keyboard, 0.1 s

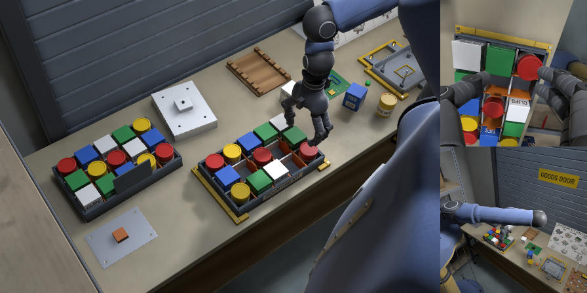R 246 1136 938, -2 100 -3, 68 -1 -73, 71, tips 0 -48 176, 15 46 178, -15 46 178. Base. Camera 1268, 0 79 61, 100 0 0

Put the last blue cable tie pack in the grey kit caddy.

> d16 w17 q1
